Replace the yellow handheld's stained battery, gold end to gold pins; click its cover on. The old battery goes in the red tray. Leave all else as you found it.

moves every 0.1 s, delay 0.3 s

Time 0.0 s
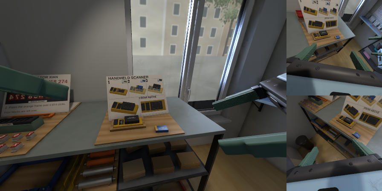C519 R536527290435561545549488586110e626547280 L458511291548551571587486452110e377538248

hold
R500498500 L500498500
R500492499e498495502 L500492499e503495501
R500485499e497488501 L501485498e503488502
R500479499e498482499 L501479499501500500500e503483500
R500475499500500500500e496479501 L500475500e504479500
R500471500e494476503 L499471500e505476501
R500475500e496478501 L500474500e504478500
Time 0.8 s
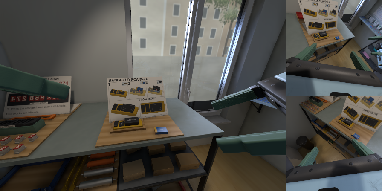C519 R536527292435560545549488586110e625549282 L458511292548551572587487452110e378540249

R500478500e498480500 L500477500e502480500
R500479500e499481499 L500479500e501481498
R500479501e499481499 L500480500e501481498
R500479501e499481499 L500480500e502481499
R500479500e499481499 L500479500e502481499
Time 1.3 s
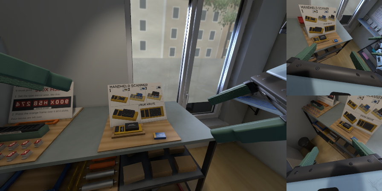C519 R535525294434560545549488586110e622549286 L458509295548551572587487452110e379540253

R500480500e499481498 L500479501e502481498
R500482500e500482497 L500483501e500482498
R500488501e502487496 L500489501e500488497
L499496502499500500500
R500500501
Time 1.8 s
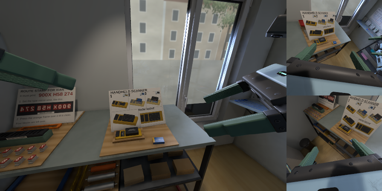C519 R535526298435560546549488586110e621550289 L457510298548551572587487452110e380542255

L500500500
hold
hold
hold
B502502498
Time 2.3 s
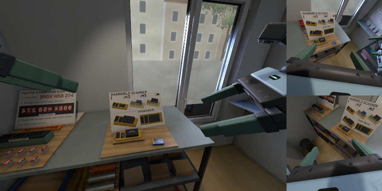C519 R534527299435560545549488586110e621550289 L456511300548552571587486452110e380542255

B505505494
L499500501 B509510490
R498500501 B513514485
B517518481
B521521477
B524524474
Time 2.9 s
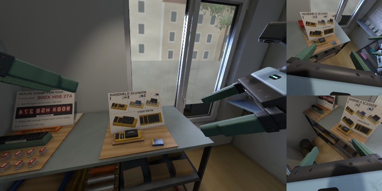C519 R534527299434560546549488586110e620550289 L456511299547551571587487452110e379542255

B527527470
B530530467
B532532465
B534533463
B535534462
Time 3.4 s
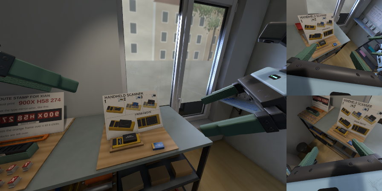C519 R534527299434560546549488586110e621550289 L456511300547551571587487452110e379542255

B536536461
B536536460
B537536460
B536535461
B535535462
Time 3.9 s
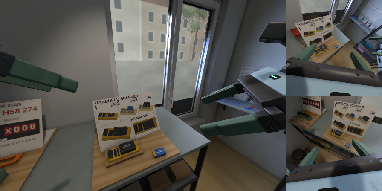C519 R534527299434560546549488586110e621550289 L456511300548552571587486452110e379542255

B534534463
B532531465
B529529468
B526527471
B523524474
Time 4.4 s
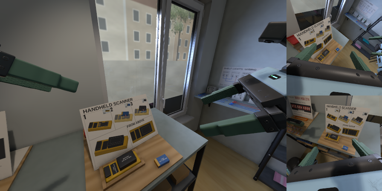C519 R534527299435560546549488586110e621550289 L457511300548551571587486452110e380542255

B520520477
B517517481
B513514485
B509510490
B505505494
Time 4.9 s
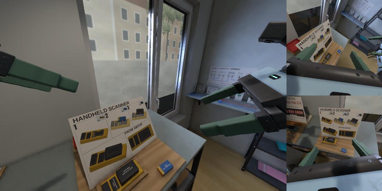C519 R534527299435560546549488586110e621550289 L457511300548551571587486452110e380542255

hold
hold
hold
hold
hold
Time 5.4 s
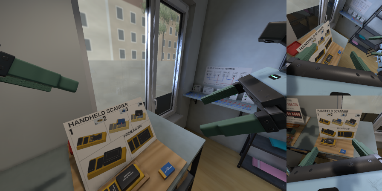C519 R534527299435560546549488586110e621550289 L457511300548551571587486452110e380542255

hold
hold
hold
hold
R493509505499496499470 L502512501498499503460
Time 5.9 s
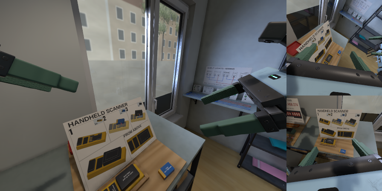C519 R534527299435560546549488586110e621550289 L456511300548551571587486452110e380542255

R485519509497492498500 L505525503496498507460
R477528514496488497500 L509537505494497510460
R472535516497485496500 L510545505493497513460
R469540516497483496500 L510550506492498514460
R469540514498482497500 L511551506492499513460
R470541513498482497500 L511551506494500511500
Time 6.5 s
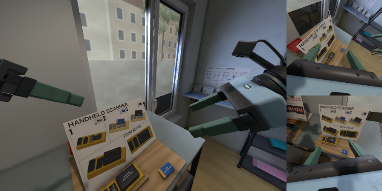C519 R528534303432564536538490592081e618556292 L459521301541559570589492455079e381543257

R470542512499482498500 L510551506495501508500
R470543511499482498500 L508551505496502506500
R471544510499482497500 L507550505498503504500
R472544509500482497500 L507550505499504502500
R473544509500482498500 L507551505500505500500
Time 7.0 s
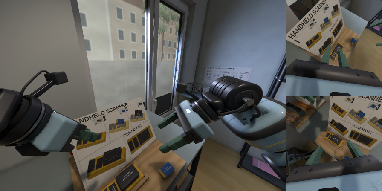C519 R511557311428569509505492600080e606572297 L464549304524575562590506457024e386550262

R474543509499482498500 L506551505500506499500
R475543508499482497500 L505550504500508498500
R477541507499482497500 L505550502500511497500
R479539506499482497500 L505549501499513496500
R484534504499483497500 L504543500498514496500
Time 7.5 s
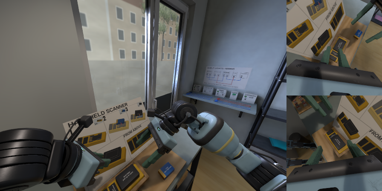C519 R496581316433573483470494595080e591584300 L468577308527577558586509449024e384566260

R488527503499484497500 L503535499498513496500
R493518502500488498500 L502523498499510497500
R496511501500493499500 L501514499499507498500
R499505500500496499500 L501506499499504498500
R500502500 L501503499499502499500
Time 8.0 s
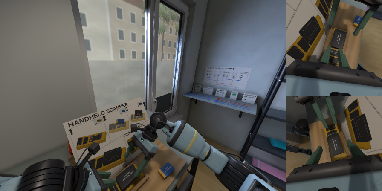C519 R485601319447575461440499580080e575588302 L471602308544576548572502430024e380581249

L500501500500501500500
hold
R500500500
hold
hold
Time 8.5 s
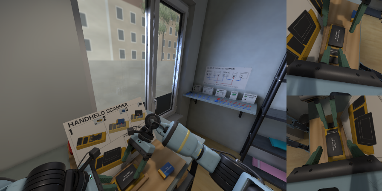C519 R484604320451576457434500575080e572587303 L471606308549576543566500425024e379582247

R496505495 L503508500
R493510490500501501500 L506516501500501500500
R494514491 L505518501
R496516494500501500500 L502516500
R498515497 L500513500
R500512499 L499509500
R500508500 L499508500
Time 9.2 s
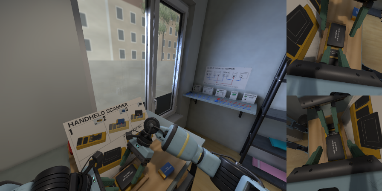C519 R482608317450576457434500575080e572590302 L473611308550575543565500424024e380585246

hold
hold
R500500501500500500460
R500500501500500500460
R500500501500500500460
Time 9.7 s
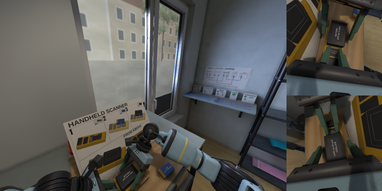C519 R482613316450576458435500576080e572593301 L473614309550574544565500424024e380587245

R500500501500500500460
R500500500500500500490
R500500501500500500490
R500499501500500500490
R499495501
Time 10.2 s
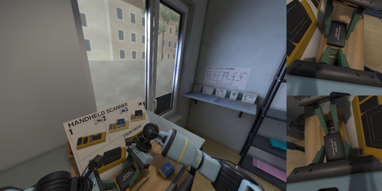C519 R482613316450576458435500576055e572593301 L473614309550574544565500424024e380587245

R500492501
R501484502499501500500
R503478504499503500500
R510477512500509500500
R519480522500514500500 L499506500
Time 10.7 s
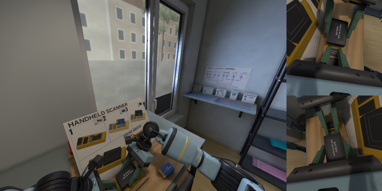C519 R482610316450576458435500576055e572592301 L473614309550574544565500424024e380587245

R529486531500513500500 L500497500
R534491536500510500500 L502486502498500501540
R537496537500507500500 L510477510500500501540
R539499537 L518478517500500501540
R539502537500501500500 L520487517500500500527
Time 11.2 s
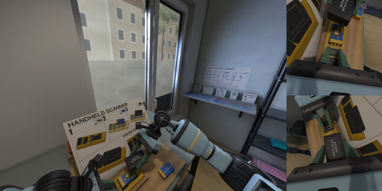C519 R492600327443576468450500587055e580587302 L473613308550575543565500424024e380586246

R539503537 L516495514
R538504536 L509499508
R538505535 L503500503
R536507534500501499500
R533507532
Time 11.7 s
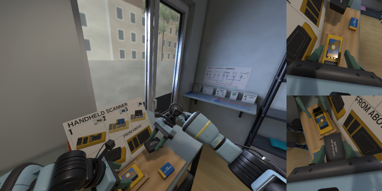C519 R513600347441575470455500589055e587582302 L481605316549576543565500424068e388583256

R526506525
R517504516
R508503507
hold
R500500501
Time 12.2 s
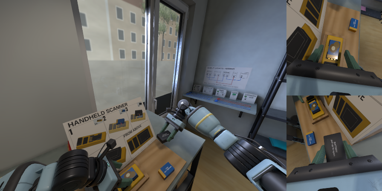C519 R531603363441575471456500590055e584573306 L482605316549576543566500424068e388583257

hold
hold
L506508504
L510516508499499500500
L508519506
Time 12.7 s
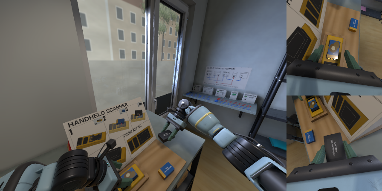C519 R532603365441576471456500590055e583572307 L482605316549575543566500424068e388583257

L503517502500500500500
L500510500
L500503500
hold
L500500500500500500460
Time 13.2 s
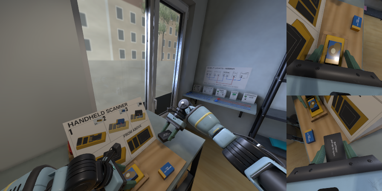C519 R532603365441576471456500590055e583572306 L485613318549576543566500425068e392587258

L500500500500500500460
L500500500500500500460
L500500500500500500460
L500500500500500500490
L500500500500500500490
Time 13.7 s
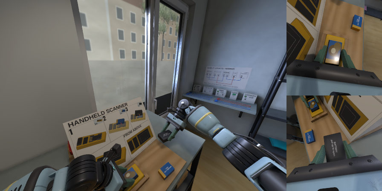C519 R532603365441576471456500590055e583572307 L485613318549576543566500425040e392587258

L500499500500500500490
L500494500
L499487500
L495479497500499501500
L488473492
L478470486500498502500
L469469480499496503500
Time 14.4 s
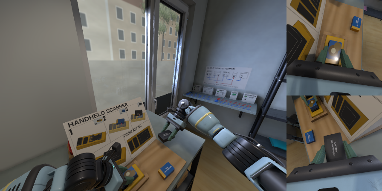C519 R532603365441576471456500590055e583572306 L485610318549576543566500425039e391586258

L464470478497495502500
L461472478496494501500
L459476480496493500500
L456480481495492499500
L453485483494491498500
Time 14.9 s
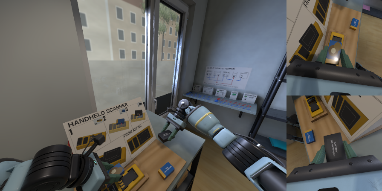C519 R532603365441575471456500590055e583572307 L471594310544578545570501429039e381576253

L450490486494490499500
L448495492496489501500
L447499498497489503500
L447504506499489505500
L449508515502489507500
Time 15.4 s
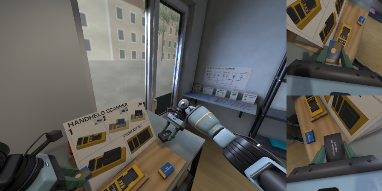C519 R532603365441575471456500590055e583572307 L447585300538581544581494441039e366567234

L452510524505489508500
L457512531507490509500
L463513538508490508500
L470513543508491507500
L477513546507491505500e508509521
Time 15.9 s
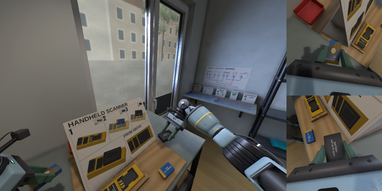C519 R532603365441576471456500590055e583572307 L418587306520583551591503460039e361564220

L483513549507491503500
L488513551506492500500
L493514551504492498500
L497513551503492496500
L501512551502492494500
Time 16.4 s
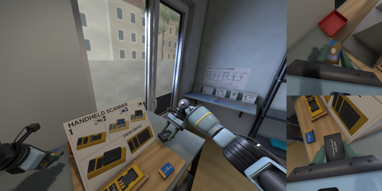C519 R532603365441576471456500590055e583572307 L403594329502577564596517477039e364569229

L503512549501492492500
L505511544500493492500
L505508533499495493500
L504505522499497495500
L503502512500498498500
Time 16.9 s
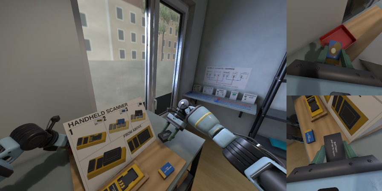C519 R532603365441576471456500590055e583572307 L400601357499575566599508492039e377575248

L502500505
hold
hold
L501500500
hold
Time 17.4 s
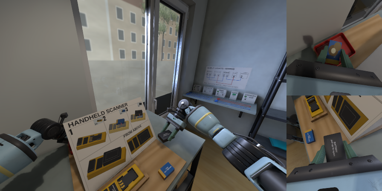C519 R532603365441576471456500590055e583572307 L402604367501576565600500498039e385575257

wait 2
L501504502500497499500
L501509505500494499500
L501517506500493500500
L501521505500494500500
L501521502
L501518500
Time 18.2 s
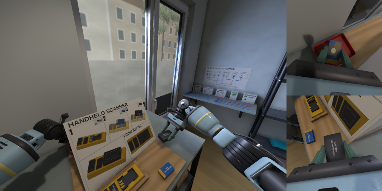C519 R532603365441576471456500590055e583572307 L402606369499576565600499502039e386576258

L500513499
L500507500500499500515
L500503500
L500502500500500500500
hold
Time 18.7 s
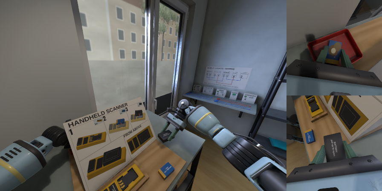C519 R532603365441576471456500590055e583572307 L402616370495576565600499508039e389580258

L499498500
L500488500
L500477500500501499514
L501465501501502496500
L502457502502504492500
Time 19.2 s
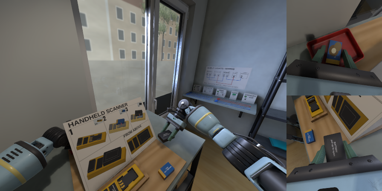C519 R532603365441576471456500590055e583572307 L402617370495576565600499508054e389581259

L506451502502505489500
L509449502501504489500
L513448502501503492500
L517449500501503494500
L520451499501502496500e503476508
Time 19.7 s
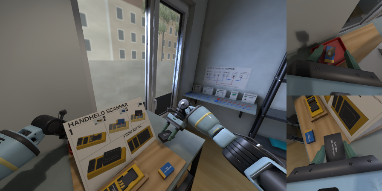C519 R532603365441576471456500590055e583572307 L404597370507574566599488503068e386574259

L522453498
L526455496
L529457495500500501500
L532460493501500502500
L536463491501500503500
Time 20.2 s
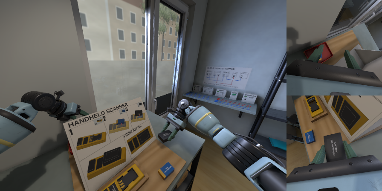C519 R532603365441576471456500590055e583572307 L413570370517572567598479499068e388561264

L539469489501501504500
L542474487501502505500
L545481485501502505500
L547487483502503504500
L548495482503504504500
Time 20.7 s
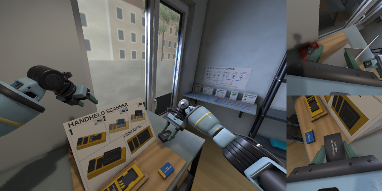C519 R532604365441576471456500590055e583572307 L432549365514572568599483498068e395551269

L548502481503506505500
L547509480502507504500
L546516480502508503500
L545521481502509503500
L544525481502510503500
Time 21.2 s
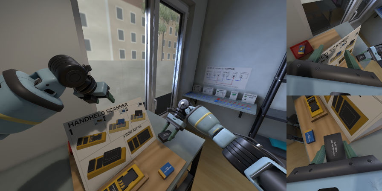C519 R532604365441576471456500590055e583572307 L458543355512570571599492491068e402547274

L542528482502511503500
L540531483502512502500
L538533484501513501500
L537536484500514502500
L536537484500514502500
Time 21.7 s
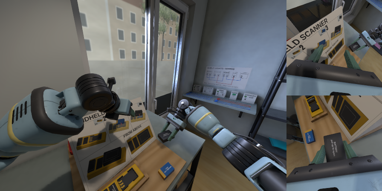C519 R532603365441576471456500590055e583572307 L482555345520568571596500473068e409554277

L536539485500514501500
L534540486499515501500
L533541486498516501500
L532541488498516501500
L532542488497517501500
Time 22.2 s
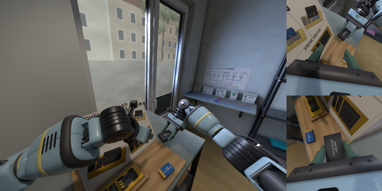C519 R532603365441576471456500590055e583572307 L503575336535568564586503450068e414565278

L530541489496516501500
L526537491496515501500
L519527493497512501500
L512517495498508500500
L506509498
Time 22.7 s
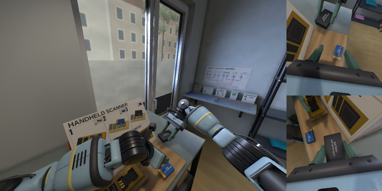C519 R532603365441576471456500590055e583572307 L520598330551572547567502426068e422576278

L502504499500501500500
hold
L500500500
hold
hold
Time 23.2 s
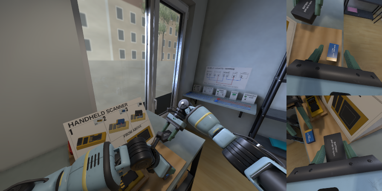C519 R532603365441576471456500590055e583572307 L527607328555574538557500418068e426579277

L502508501
L504516502
L504520502
L503519502
L502518501
L501513500
L500507500
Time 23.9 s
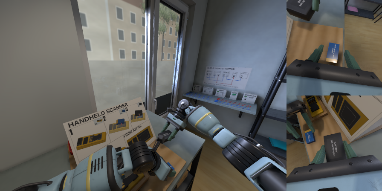C519 R532604365441576471456500590055e583572307 L528613328555574538557500418068e427582277

hold
L500501500
L500501500499500500460
L500500500499500500460
L500499500500500500460
